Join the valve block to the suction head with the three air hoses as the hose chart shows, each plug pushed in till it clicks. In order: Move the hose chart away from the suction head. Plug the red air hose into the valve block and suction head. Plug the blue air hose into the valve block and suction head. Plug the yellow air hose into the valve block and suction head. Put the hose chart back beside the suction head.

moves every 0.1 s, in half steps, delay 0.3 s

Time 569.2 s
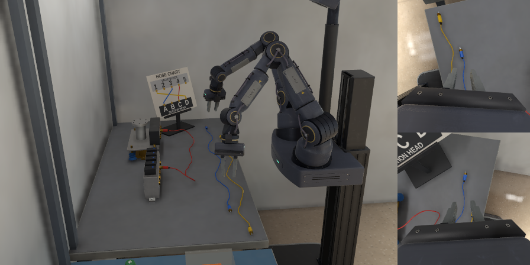C522 R514684773487595530595504530032e591591771 L524690594495595468402502520032e576583648

R486540538502518498500e474558522 L500528478500480502500
R492536530502512500500e482550518 L500528482500486502500
R494534522502508500500e490548518 L502528482500490502500
R498524514e494538514 L502522488
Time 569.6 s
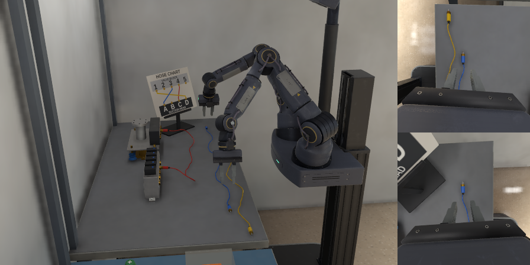C522 R509694784496594533599500511032e584609781 L523695589501594466400501499032e568589650

R500516508 L502516492
R502508504 L502508494
hold
R502498498
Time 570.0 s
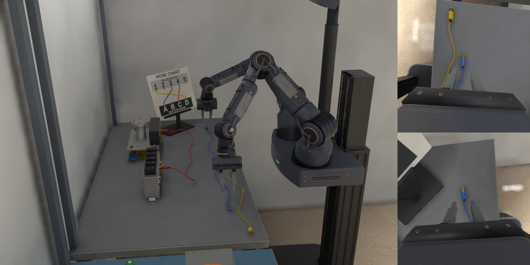C522 R508701789498594534600500505032e581618784 L523701586503594466400500493032e562593649

hold
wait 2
R502514504 L504516496500498500500
R502532510500498500500 L506534490
R500546514 L506546486
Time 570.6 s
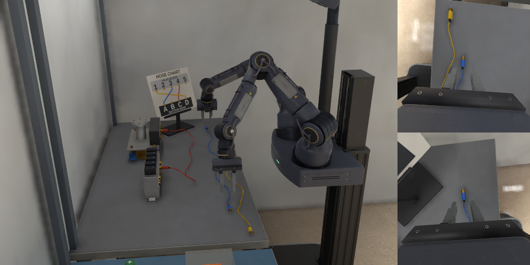C522 R508701789498594534600500506032e581619784 L523701586502594466400500493032e561593648

R500544516 L506548484
R500542514500498500500 L506546484500498502500
R502534512e498532508 L504536486
R502526508e502536510 L504526490
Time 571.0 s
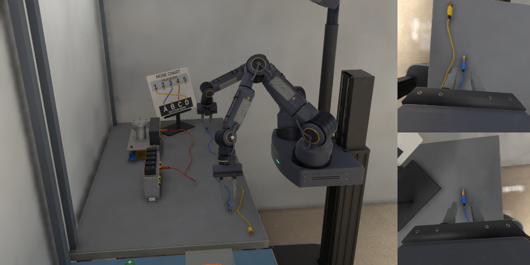C522 R508709791498594534600500506032e580623785 L524709584503594466400500492032e557596646

R502516506e504530508 L502516492
Re502518504 L502508496
L502502498500500500500
hold
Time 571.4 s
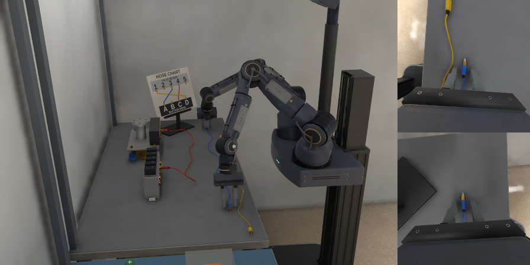C522 R508716794498594534600500507032e580629787 L525716582503594466400500492032e552600643

R502498498500500502468 L502498498500500500468
hold
R502498498500500500500
hold
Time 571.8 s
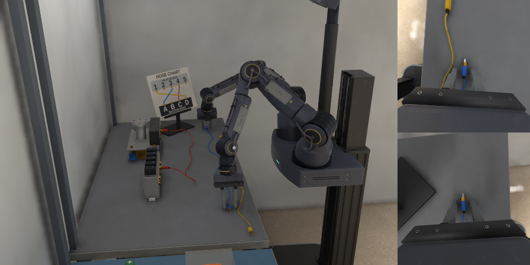C522 R508716794498594534600500507032e581631788 L525717582503594466400500492032e551601643

hold
hold
hold
hold
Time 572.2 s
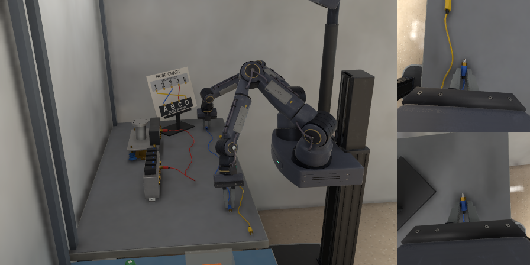C522 R508717794497594534600500507013e581631788 L525716582503594466400500492013e551601643

R502494498 L502498498
R502484498 L502488498
R502472498 L502474498
R502466500 L502466500
R502468500 L502468500
R502476498 L502478498
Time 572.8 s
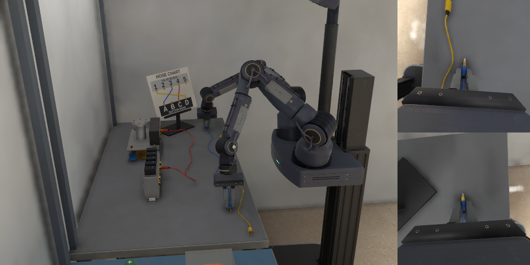C522 R508715794497594534600500507012e581631788 L524715582503594466400500492012e552601643

R502484496 L502488496
hold
hold
R502498500
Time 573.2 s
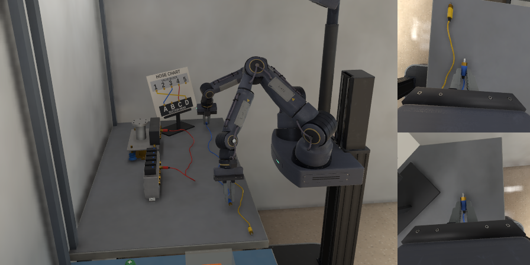C522 R508709794497594534600500507012e582627787 L525709582503594466400500492012e555597644

hold
hold
hold
L504500500
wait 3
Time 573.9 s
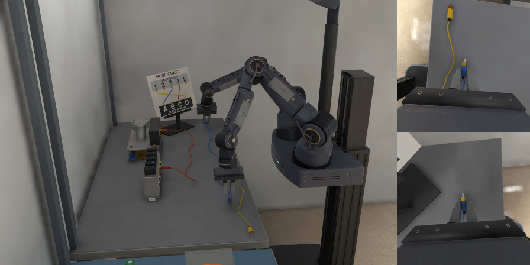C522 R508709794498594534600500507012e582627787 L525709582503594466400500492012e555597644

R506480496 L500486500500502500500
R512458490502496502500 L496474502500506500500
R526436482502490504500 L488468508500512500500
R540424474504486504500 L480472512500518500500
R552414468504482504500 L472478518498524500500
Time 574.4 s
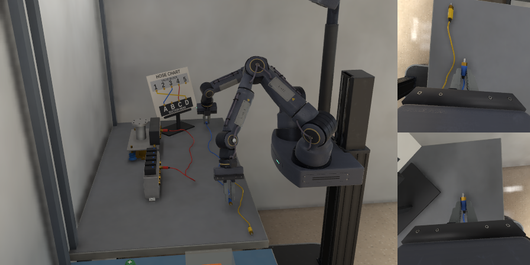C522 R508708794498594534600500507012e582626787 L525708582503594466400500492012e556596644

R558412462504480506500 L468486520498528500500
R562414460504478506500 L464492524500530502500
R564414456506478506500 L464494524500530502500
R562418452506476506500 L462498526500532500500
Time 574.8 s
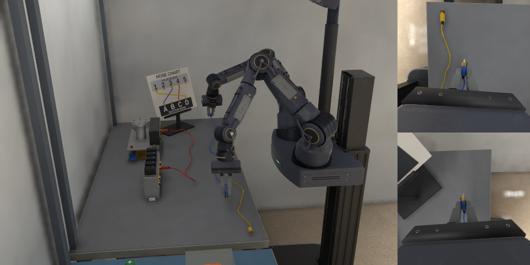C522 R515693790491593536599503517012e593614786 L521703585499594465400500504012e560593646

R560420444506474506500e588434448 L458498530500534500500
R550424432506472504500e576456458 L456498532500534502500
R540430420506472502500e558478472 L454496536500534502500
R522442410506472500500e526486484 L454496538498532502500
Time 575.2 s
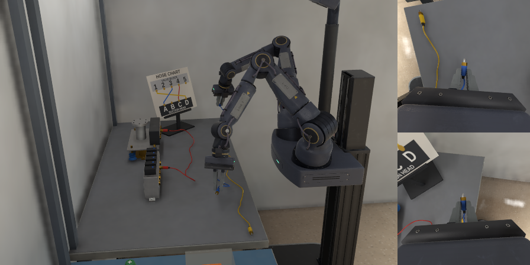C522 R527676781481591537594506533012e610596777 L513702590491593466403500526012e561592645

R506452398508472498500e494482484 L452494540498532502500
R488466392508474496500e460464470 L456494542500528502500
R474480390506476494500e440446450 L460494538500524502500
R464492398504476494500e434432424 L462492536500522502500
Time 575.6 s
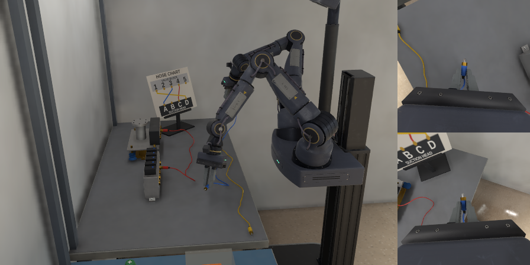C522 R535662765472589537586506551012e623590770 L503701598482593468413500549012e561591645

R460500410504478494500e444422392 L468494532500522502500
R462500428502480496500e467418352 L474494530500518502500
R462500444500482498500e479430338 L480494524500516502500
R462506458500484498500e474456366 L486496520500514502500
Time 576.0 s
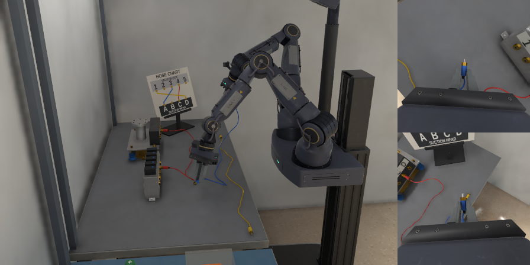C522 R530658744469588536575499566012e612579760 L494700606475593472423499564012e561592645

R462508462500484498500e468478400 L484496518500514502500
R460512462498482498500 L484496520500514500500
R442518454498476496500 L478496530500522500500
R422530446498468496500 L472494540500528502500
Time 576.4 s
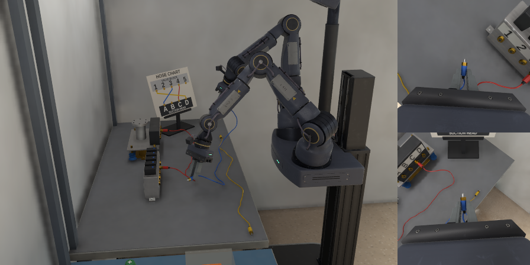C522 R522659732467588534566496575012e605565730 L489699612471592475432498573012e561592645

R408540448498462496500 L470494542498532502500
R404544456496460496500 L472494540498534500500
R402544466494460496500 L476494540500534500500
R402546470492462496500 L476496538500534502500
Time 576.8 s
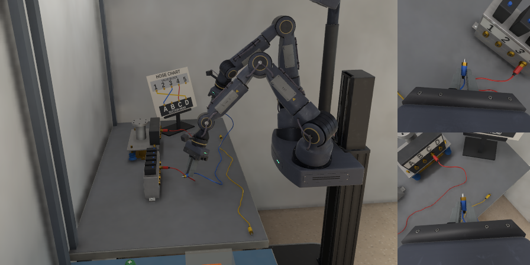C522 R510663723465589528553494585012e593564713 L484698618467592479444498583012e560592644

R406548474494464496500 L476498538500532502500
R412546476494466498500 L478502534498528500500
R420544478496468498500 L480506530498526500500
R428544482496472500500 L480512526500524500500
